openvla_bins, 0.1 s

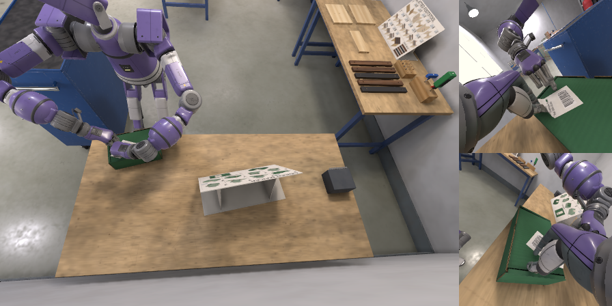R -575 -50 1031, -4 45 89, 100 5 1, 9, tips 18 31 125, 15 67 126, 6 44 74, -10 40 66. L -510 3 988, -43 33 84, 88 38 29, 0, tips 15 -40 124, 17 -48 125, 6 -45 63, -10 -43 56. Base. Camera 1039, 8 -44 -89

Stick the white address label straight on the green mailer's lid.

128 128 129 128 128 128 38 128 128 128 128 128 128 128 128 128 128 128 128 128 128 127 128 128 128 1 128 128 128 128 128 128 128 128 128 128 128 128 128 128 128
